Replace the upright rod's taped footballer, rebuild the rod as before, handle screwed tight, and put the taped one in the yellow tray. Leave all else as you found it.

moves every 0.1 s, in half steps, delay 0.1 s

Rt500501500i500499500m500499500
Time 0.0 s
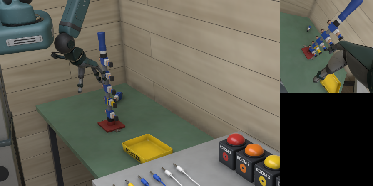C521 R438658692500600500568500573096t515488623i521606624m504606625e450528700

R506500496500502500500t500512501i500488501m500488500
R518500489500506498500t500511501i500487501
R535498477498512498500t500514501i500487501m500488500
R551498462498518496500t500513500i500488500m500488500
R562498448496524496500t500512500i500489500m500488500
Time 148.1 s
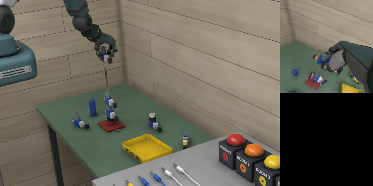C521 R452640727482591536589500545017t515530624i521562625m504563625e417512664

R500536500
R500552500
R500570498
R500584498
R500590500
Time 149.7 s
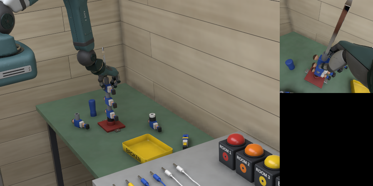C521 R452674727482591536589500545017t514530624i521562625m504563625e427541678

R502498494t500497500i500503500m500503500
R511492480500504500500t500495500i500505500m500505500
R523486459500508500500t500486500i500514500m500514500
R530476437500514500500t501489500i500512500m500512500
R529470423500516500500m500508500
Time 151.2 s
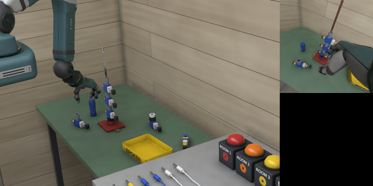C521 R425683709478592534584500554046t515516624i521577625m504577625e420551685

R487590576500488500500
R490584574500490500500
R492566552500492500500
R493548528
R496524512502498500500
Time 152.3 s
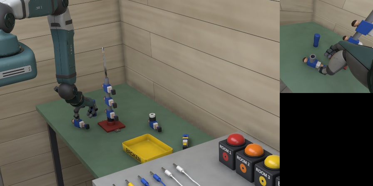C521 R421707727475591532578500562046t515516624i521577625m504577625e413573690

R473540529500492500500
R473536529500492500500
R481524519
R490512510500498500500
R498504504
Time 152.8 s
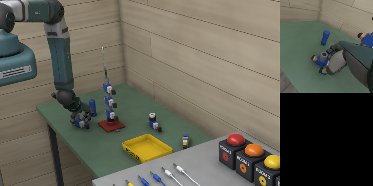C521 R415716733473592530574500567046t515516624i521577625m504577625e408581691

hold
hold
Rt500506500i500495500m500495500
Rt500512500i500489500m500488500
Ri500489500
Rt500510500i500489500m500488500
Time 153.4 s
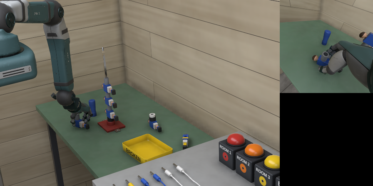C521 R415716734473592530574500568031t515524624i521570625m504570625e408582691

Rt500508500i500490500m500493500
Rt500508500i500496500m500495500
Rt500499500i500500499m500499500
Rt500506498i500496498m500498499
Rt501511496i500492497m500496498
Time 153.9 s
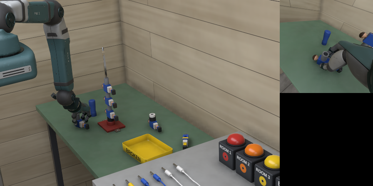C521 R415716734473592530574500568019t515529625i521563626m504563626e408582691

Rt501514496i500491498m500495498
R500498500t501514496i499490498m500494498
R500482500
R500462500t501514496i499490497
R500438500
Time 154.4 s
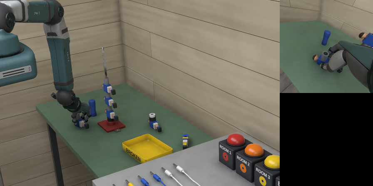C521 R415714734473592530574500568017t516530624i520562626m504562625e408578692

R502420500
R506406502
R508398502500502500500
R510394500
R512394500500502500500
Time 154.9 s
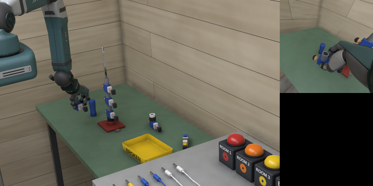C521 R416689734473592530574500567017t516530624i520561625m504562625e409552690

R512392500500504500500
R512392500
R512392500500502500500
R512392500500502500500
R512394500500504500500
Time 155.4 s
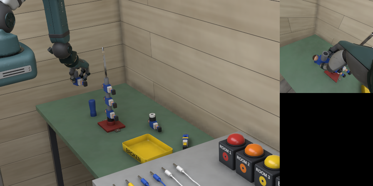C521 R420660733474591531576500565017t516530624i520561625m504562625e407524679

R516394499
R524394499498506500500
R534400497498508502500
R554412492500512500500
R574424488500516500500
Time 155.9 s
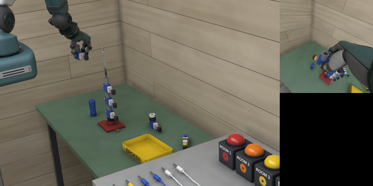C521 R427631733475591532580500560017t516530624i520561625m504562625e404503661

R585440483500518500500
R589454479500518500500
R579472479500516500500
R561490482500512500500
R538512489
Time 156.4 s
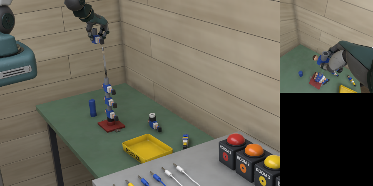C521 R448618728481591536588500547017t516530624i520561625m504562625e408499652

R518526493500504498500
R508520496
R502508498t500515496i500491497m501495498
R500500498500500500500
hold
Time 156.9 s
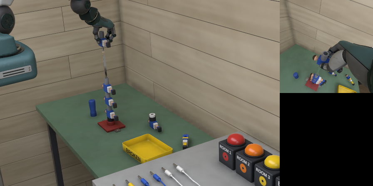C521 R452622727482591536589500545017t515530624i521561625m504562625e410501654

hold
R500506500
R500512498
R500518498
R500520500
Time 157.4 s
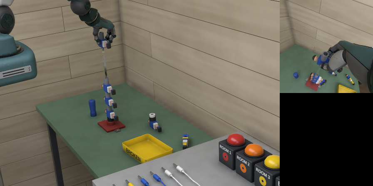C521 R452624727482591536589500545017t515530624i521561625m504562625e411502655

R502524500
R500526500
R500528500
R500528498
R500528498
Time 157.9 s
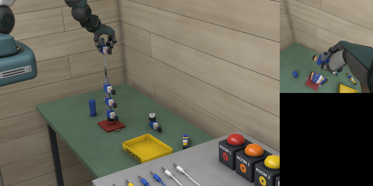C521 R452631727482591536589500545017t515530624i521561625m504562625e414507659

R500528500
R500528500
R500528500
R502528500
R500530498
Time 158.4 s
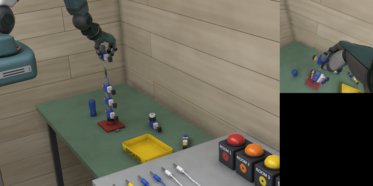C521 R452639727482591536589500545017t515530624i521561625m504562625e417512664

R500538498
R500546500
R500558500
R500564500
R502552498t502515496
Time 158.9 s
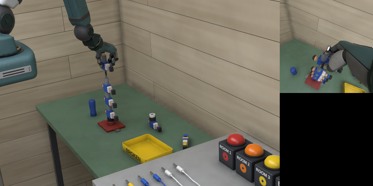C521 R452652727482591536589500545017t515530624i521561625m504562625e422523671

R500532498
R500514498
hold
hold
hold
R500500500t501507498i500495499m500497499
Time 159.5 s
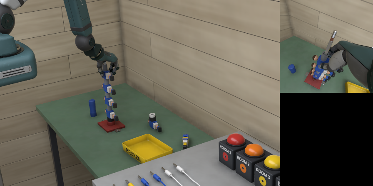C521 R452658727482591536589500545017t515530624i521561625m504562625e423527672

Rt499500500i500499500m500499500
Rt500498500i500502500m500502500
R504498496t500496500i500504500m500504500
R511494482500504500500t500490500i500512500m500512500
R519488463500508500500t500488500i500514500m500513500
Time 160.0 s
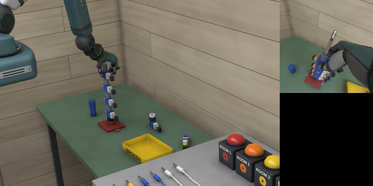C521 R452658726482592536590500544024t515526624i521565626m504565626e424526671

R530480443500512500500t500492500i500510500
R538478429500516500500t500497500
R552482426502520500500
R566492432502524502500
R582514445502526502500
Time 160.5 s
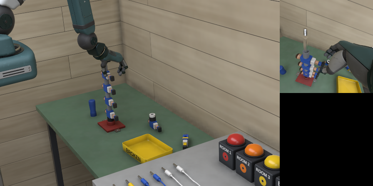C521 R463653710488591540595500530045t515517624i521577626m504577626e430521662

R595536461504524502500
R597560481504520500500
R592580495504516500500
R586592503502512500500
R582596507502510498500
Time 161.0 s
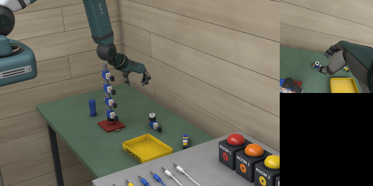C521 R488668704494589544599501511045t515517624i521577626m504577626e445540660

R582598509504510498500
R582596507502510500500
R580596503502508500500
R572590502502508498500
R548574498502506498500
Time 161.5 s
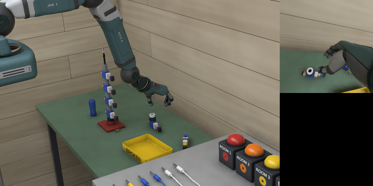C521 R509695707498589546600501503045t515517624i521577626m504577626e452572658

R522554497
R508528498m500499500
R502508498
hold
hold
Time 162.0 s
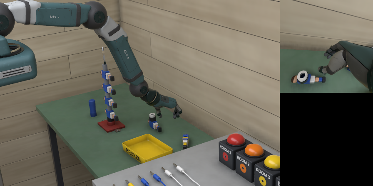C521 R514704707499588547600500501044t515517624i521577626m504576626e452581657

R500516500t500506500i500493500m500493500
R500534498t500512500i500487500m500487500
R500550498t500512500i500487500m500487500
R500554498t500511500i500488500m500488500
R494540496m500494500
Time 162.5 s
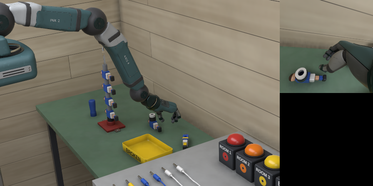C521 R514711706499589547600500501024t515526625i521566626m504565626e451588656

R488520492
R486508490i500498499m500499499
R486502492t500504499i500496499m500498499
R488500492t500503500i500500499m500499500
R488500492t500505498i500497499m500498499
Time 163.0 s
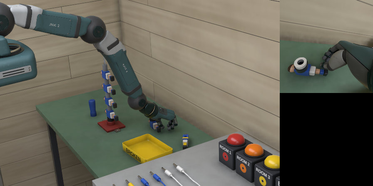C521 R511717705499588547600500501008t515534624i521557625m504558625e450592656

R492500496t500501500i500502500m500501500
Rm500501500
Rt500498501i500502501
hold
R502498500t500493500i500507500m500507500
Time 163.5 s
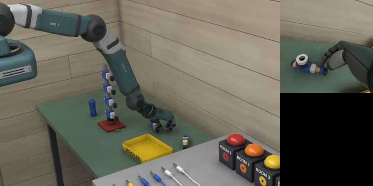C521 R509717704499588547600500501008t515535624i521558625m504559625e450592656

R510496502t500481500i500518500m500518500
R520488503500502500500t500478500i500522500m500521500
R514466502t500483500m500516500
R502442500500500500500
R482436499496496500500m500503500
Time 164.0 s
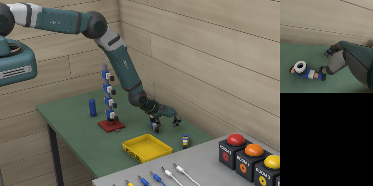C521 R512709704500588547600500500053t515513624i521581625m504581625e451585656

R466446497492490500500
R454472500492488500500
R450498504492486500500
R464520511494488500500
R482530515
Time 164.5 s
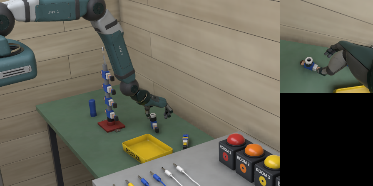C521 R502703704496591541600500510055t515512624i521581625m504582625e451574659

R494522510500498500500
hold
hold
hold
R499516518500496500500
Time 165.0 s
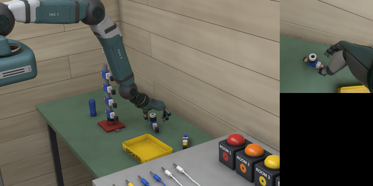C521 R501707706495591540599500512055t515512624i521581625m504582625e450578660

R495534534500494500500
R493540540500494500500
R493536536500494500500
R495524524500496500500
R498514514500498500500
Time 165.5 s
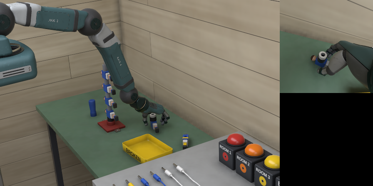C521 R499716715493592540599500517055t515512624i521581625m504582625e446589663

hold
hold
hold
Rt500513500i500488500m500488500
hold
Rt500512500i500488500m500488500
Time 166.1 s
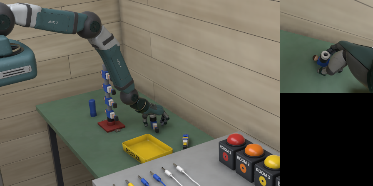C521 R499716715493591540599500517043t515517625i521576626m504576625e445590663

Rt500511500i500487500m500488500
Rt500510500i500488500m500488500
Rt500509500i500494500m500495500
Rt500500499
Rt500506498i500495498m500498499
